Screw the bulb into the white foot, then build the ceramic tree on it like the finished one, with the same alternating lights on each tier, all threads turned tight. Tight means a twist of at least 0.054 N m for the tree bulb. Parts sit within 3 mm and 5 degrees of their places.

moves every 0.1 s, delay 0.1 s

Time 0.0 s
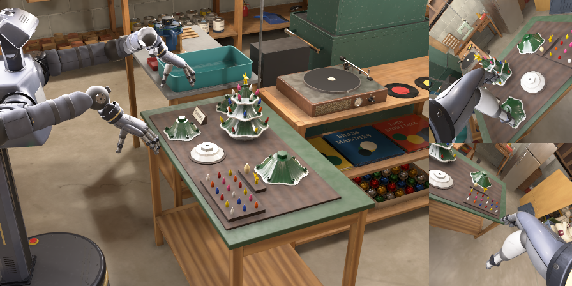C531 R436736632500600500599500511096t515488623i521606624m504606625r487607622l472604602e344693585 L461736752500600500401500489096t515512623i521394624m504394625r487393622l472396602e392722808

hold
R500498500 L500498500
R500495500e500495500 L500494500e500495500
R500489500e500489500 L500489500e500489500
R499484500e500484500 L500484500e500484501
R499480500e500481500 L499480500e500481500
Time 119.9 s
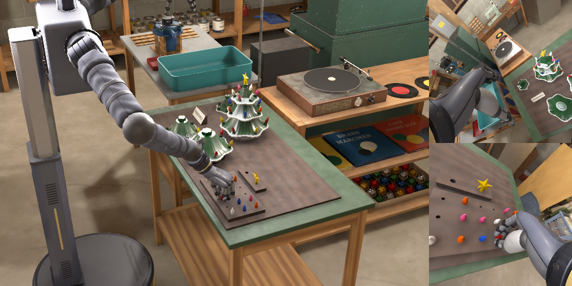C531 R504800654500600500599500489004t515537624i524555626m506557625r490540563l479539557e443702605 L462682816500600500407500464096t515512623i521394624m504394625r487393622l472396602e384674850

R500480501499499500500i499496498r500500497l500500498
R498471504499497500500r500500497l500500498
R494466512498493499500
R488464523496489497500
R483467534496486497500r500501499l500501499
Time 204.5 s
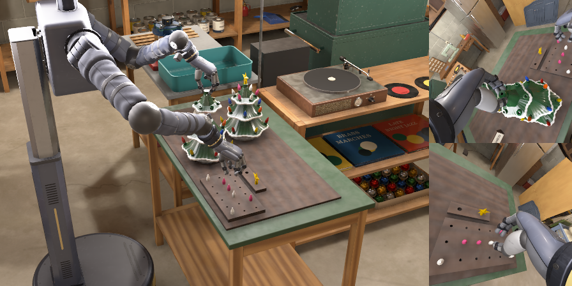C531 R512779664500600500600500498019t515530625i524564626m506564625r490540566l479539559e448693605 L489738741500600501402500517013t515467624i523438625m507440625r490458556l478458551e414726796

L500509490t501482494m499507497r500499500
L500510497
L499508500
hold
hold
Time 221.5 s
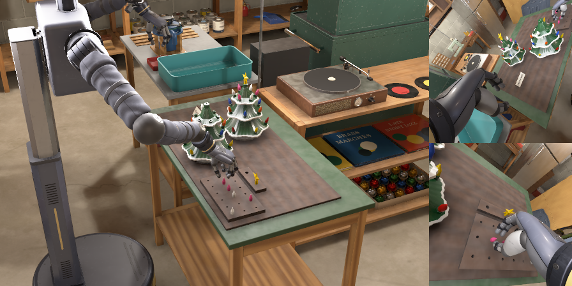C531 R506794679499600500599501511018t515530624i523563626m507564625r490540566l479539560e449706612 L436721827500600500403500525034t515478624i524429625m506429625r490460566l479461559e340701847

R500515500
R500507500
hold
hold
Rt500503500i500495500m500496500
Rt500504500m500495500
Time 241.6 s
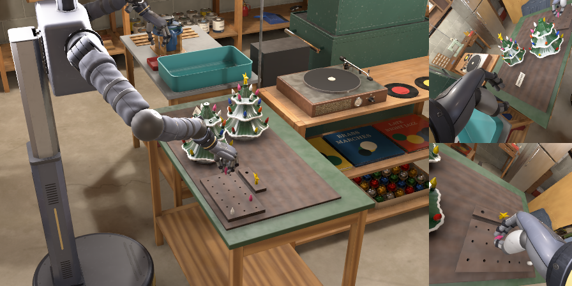C531 R506783682500600508599499514004t515537624i524554625m506556625r491541558l479540552e449700608 L436721827500600500403500525034t515478624i524429625m506429625r490460566l479461559e340701847

R489468537509488500500
R490468537509489501500
R490468537508489501500e509492505
R490469537508488502500
R490470537508488502500
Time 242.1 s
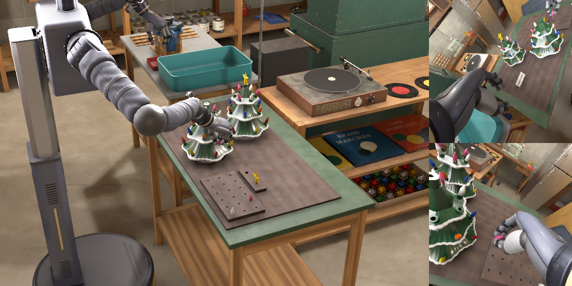C531 R501767700497598522594496533004t515537624i524554625m506556625r490542557l478541552e452697609 L436721827500600500403500525034t515478624i524429625m506429625r490460566l479461559e340701847

R490472536507490502500
R491476532506492502500
R493483525505494501500
R495490518503496501500
R497499512
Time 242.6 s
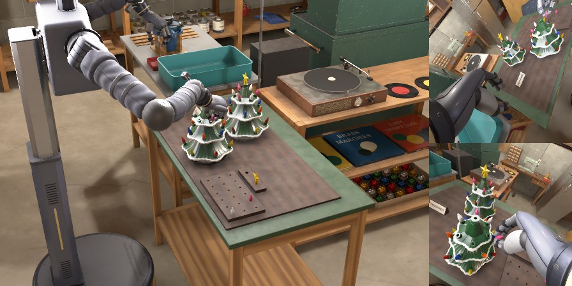C531 R496753719489594532587494548004t515537624i524554625m506556625r490542557l478541552e457696614 L436721827500600500403500525034t515478624i524429625m506429625r490460566l479461559e340701847

R498506506
R499507502
hold
R500500499
hold
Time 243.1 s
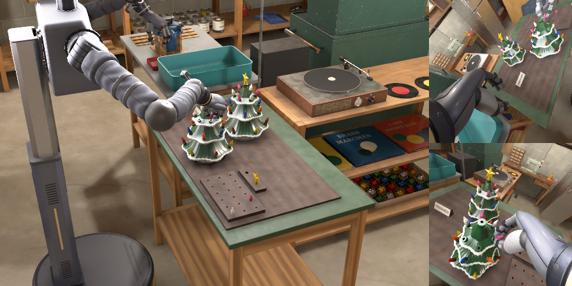C531 R495754722488594533587494550004t515537624i524554625m506556625r490542557l478541552e458698617 L436721827500600500403500525034t515478624i524429625m506429625r490460566l479461559e340701847

hold
hold
R500501500
R499503501
R499505502500500499500
R499506502
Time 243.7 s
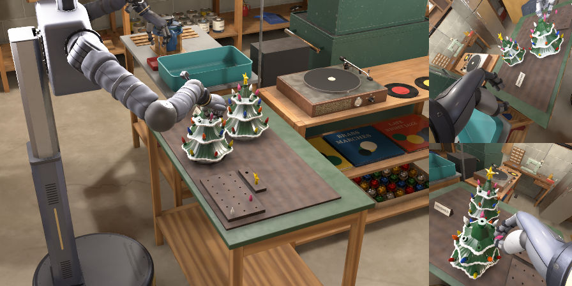C531 R494755722488594533587494549004t515537624i524554625m506556625r490542557l478541552e458698617 L436721827500600500403500525034t515478624i524429625m506429625r490460566l479461559e340701847

hold
hold
R500500500
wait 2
R500502501
R500503502
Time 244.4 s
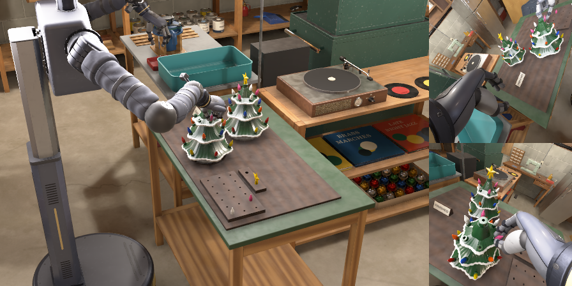C531 R494756723489594533587493549004t515537624i524554625m506556625r490542557l478541552e458699617 L436721827500600500403500525034t515478624i524429625m506429625r490460566l479461559e340701847

R500504502
R499504501
hold
hold
hold
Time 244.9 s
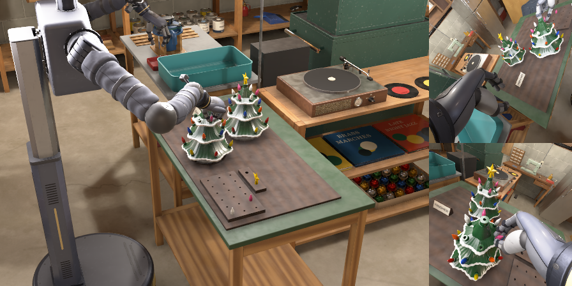C531 R494758723489594533587493549004t515537624i524554625m506556625r490542557l478541552e458700618 L436721827500600500403500525034t515478624i524429625m506429625r490460566l479461559e340701847

R500501500t501504499i500499500m500498499
R500500500t501500500i500501500m500499500
Rt500498500i500501500m500502500
R500500500t499497500i500503500m500503500
R500499500t499496500i500504500m500504500
Rt500495500i500508500m500505500r500500502l500499502
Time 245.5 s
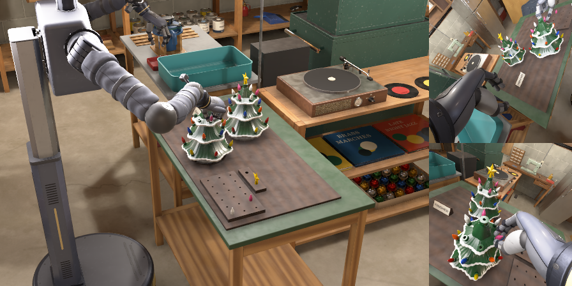C531 R494758723489594533587493549008t516534624i524556626m506558625r490542557l478541552e458700618 L436721827500600500403500525034t515478624i524429625m506429625r490460566l479461559e340701847

R500498499t500497500i500506500m500504500r500500504l500499504
R501496498r500499503l500499503
R502490497r500499506l501498503
R502486495l501498503e502487495
R502487491499500500500r500500504e500487493
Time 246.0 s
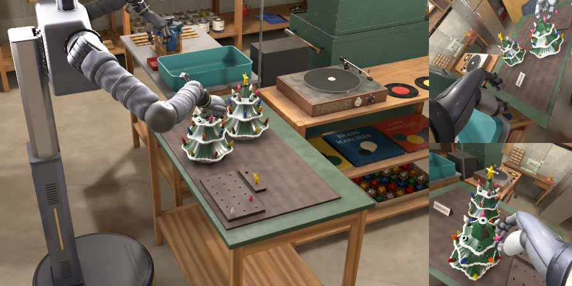C531 R495755722489594533587493549018t515530624i524563626m506563625r490540563l478539556e458697617 L436721827500600500403500525034t515478624i524429625m506429625r490460566l479461559e340701847

R503491487499501500500r500500502
R504500478498504500500l500500501
R506508469497507500500r500500501l500500501
R507514460496510499500
R508518455495512499500l501501501
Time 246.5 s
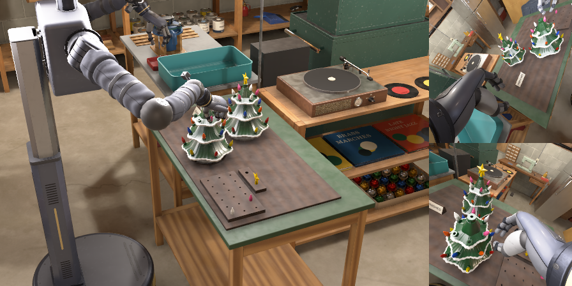C531 R497753713491595530589495545018t515530624i524563626m506563625r490540565l478538558e455694611 L436721827500600500403500525034t515478624i524429625m506429625r490460566l479461559e340701847

R508520453495513499500
R509522453494513499500
R509523454494513499500
R509523454494514500500
R508523454494514500500
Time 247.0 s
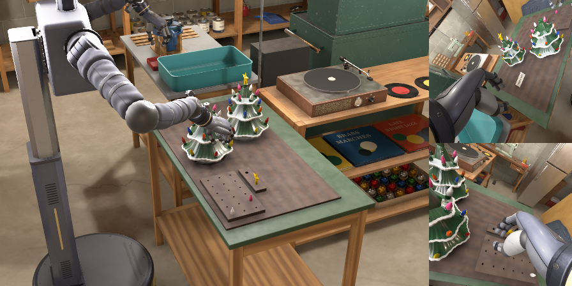C531 R502765687499597522597496523018t515530624i524563626m506563625r490540566l479539559e446691602 L436721827500600500403500525034t515478624i524429625m506429625r490460566l479461559e340701847

R508523455494513500500e494494494
R509524455494513501500
R510523455494513501500
R508525455494513501500
R508524455494513501500
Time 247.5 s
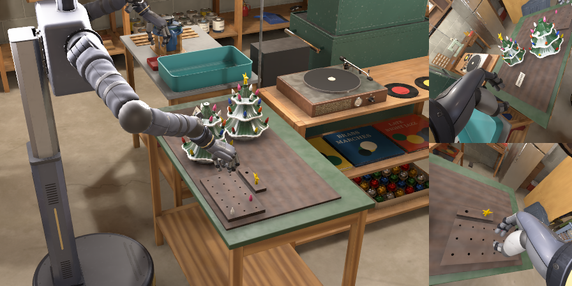C531 R507778662502599511600498498018t515530624i524563626m506563625r490540566l479539559e442689599 L436721827500600500403500525034t515478624i524429625m506429625r490460566l479461559e340701847

R508525456494513502500
R508524459494513502500
R507521466496510501500
R506518473497506501500
R503517483
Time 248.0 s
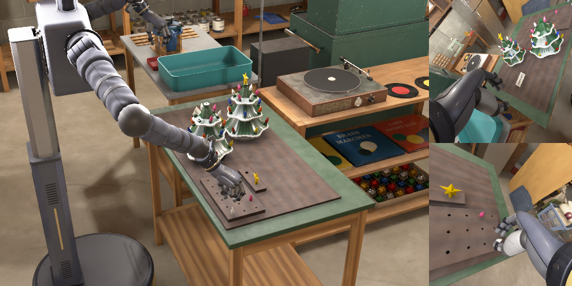C531 R511791639501600501597500475018t515530624i524563626m506563625r490540566l479539559e441693600 L436721827500600500403500525034t515478624i524429625m506429625r490460566l479461559e340701847

R501517493
R500516498
R500513500500501500500
R500507501
hold
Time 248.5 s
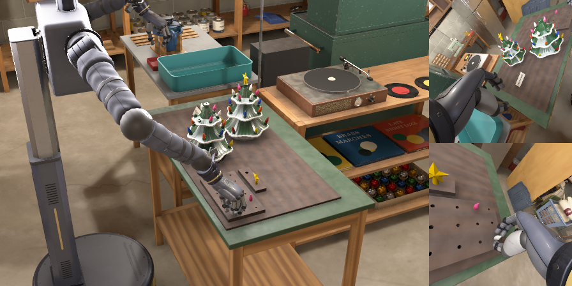C531 R512799634500600500596500473018t515530624i524563626m506563625r490540566l479539559e442697602 L436721827500600500403500525034t515478624i524429625m506429625r490460566l479461559e340701847

R500500500
hold
Rt500503500i500495500m500496500
Rt500504500i500494500m500495500
Rt500504500i500494500m500495500
Rt500504501i499493500m500495500
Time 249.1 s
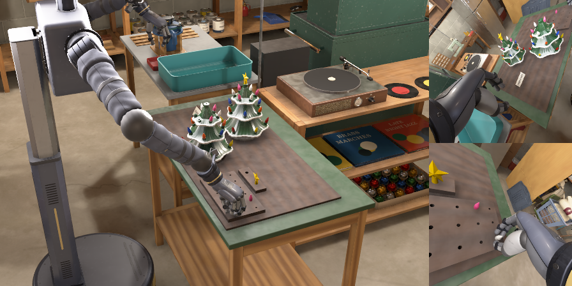C531 R512800634500600500596500472013t515532624i524560626m506560625r490540566l479539559e442698602 L436721827500600500403500525034t515478624i524429625m506429625r490460566l479461559e340701847

Rt500504500i500493500m500495500
Rt500505500i500494499m500494500
Rt500504499i499497499m500498499
Rt500508497i498497498m499497498r500500498l500500499
R499501500t501510496i498497498m499497497r500500497l500500497
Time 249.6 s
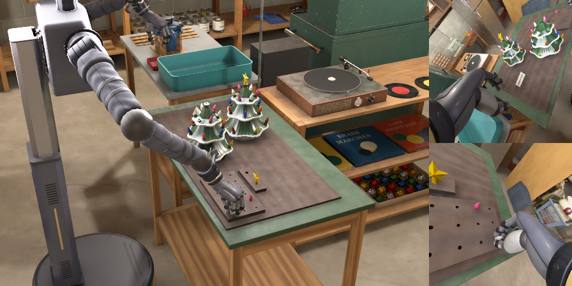C531 R512800634500600500596500472005t515535625i524553626m507555626r490540566l479539559e442698602 L436721827500600500403500525034t515478624i524429625m506429625r490460566l479461559e340701847

Rt501509497i499496498
R500499500r500500497l501500497
R500493500t501507498m500496498r500500497
R500487501500499500500l501501498
R498485506500498500500r500500497l500501498
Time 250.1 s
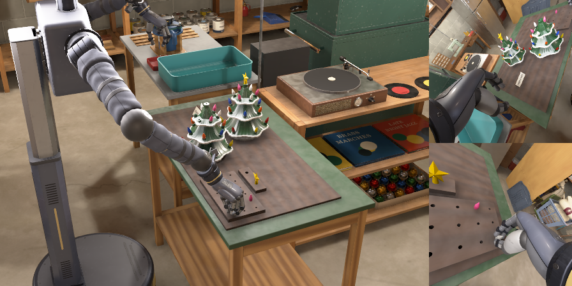C531 R512799634500600500596500472003t515537624i524554626m506556625r490540562l479539555e442697602 L436721827500600500403500525034t515478624i524429625m506429625r490460566l479461559e340701847

R495485512499496499500
R493484521499491498500t500507498r500501497l500500498
R491483526499487498500
R489483529498484497500
R488484531498483497500r500501499l500501499e500493498
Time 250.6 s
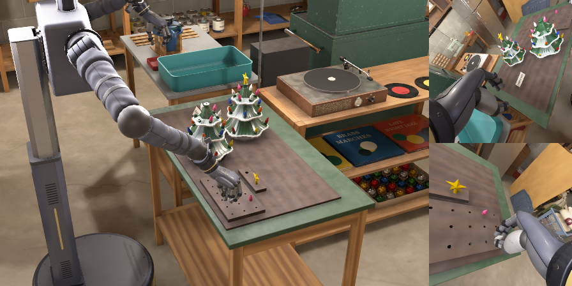C531 R509790642502600499599498485003t515537624i524554626m506556625r490541558l479540553e441693599 L436721827500600500403500525034t515478624i524429625m506429625r490460566l479461559e340701847

R488484531499482497500e501491498
R489484530499482497500
R488485530499482497500
R488485531499482496500
R488484530499482496500
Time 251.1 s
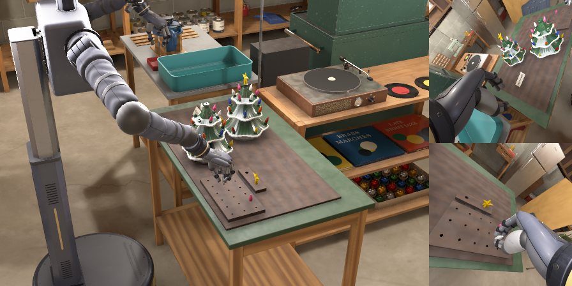C531 R502781661510599497597491522003t515537624i524554625m506556625r490542557l478541552e441690598 L436721827500600500403500525034t515478624i524429625m506429625r490460566l479461559e340701847

R488484530500482496500
R488485530500482496500
R489485530500482496500
R489485531501482497500
R488485531501482497500
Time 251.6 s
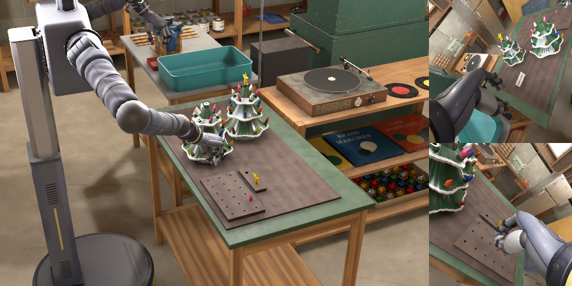C531 R497773676518598501585484550003t515537624i524554625m506556625r490542557l478541552e441689598 L436721827500600500403500525034t515478624i524429625m506429625r490460566l479461559e340701847

R488485530501482497500
R489485530502482496500
R489485530502482496500
R489485530502482497500
R488485531502482497500
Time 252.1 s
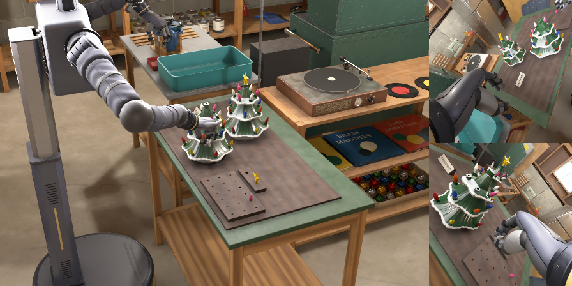C531 R491765693523597510562478576003t515537624i524554625m506556625r490542557l478541552e443689600 L436721827500600500403500525034t515478624i524429625m506429625r490460566l479461559e340701847

R488486530502482497500
R489486530502482497500e515496510
R490486530503483497500e517494512
R490486531503483498500e518494513
R490487530502485498500e519495516
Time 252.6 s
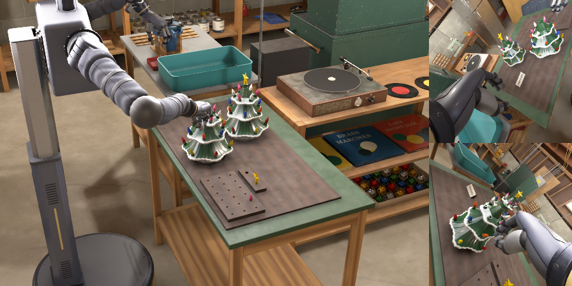C531 R484756710523595521532472591003t515537624i524554625m506556625r490542557l478541552e450688605 L436721827500600500403500525034t515478624i524429625m506429625r490460566l479461559e340701847

R491490527502489499500
R493494522502493500500
R497501513501496500500
R500507506
R501506502
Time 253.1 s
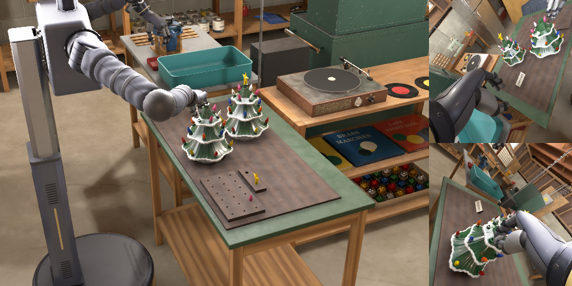C531 R480753723520594528514469594003t515537624i524554625m506556625r490542557l478541552e458687612 L436721827500600500403500525034t515478624i524429625m506429625r490460566l479461559e340701847

hold
R500500499
hold
hold
R500500500
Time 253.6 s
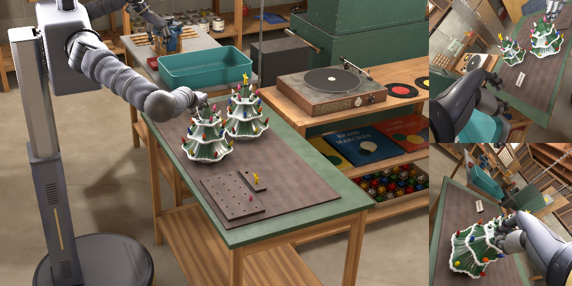C531 R481754724520594528514469594003t515537624i524554625m506556625r490542557l478541552e459688613 L436721827500600500403500525034t515478624i524429625m506429625r490460566l479461559e340701847

R500501501
R501502501500501499500
R501503502
R501506502
R501505502
hold
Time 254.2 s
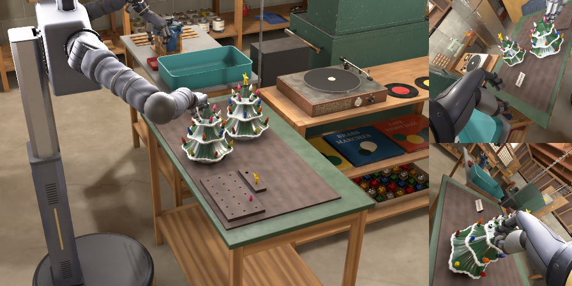C531 R481756724521594528514469594003t515537624i524554625m506556625r490542557l478541552e459690614 L436721827500600500403500525034t515478624i524429625m506429625r490460566l479461559e340701847

R500501500
hold
hold
R501501500
R501503501
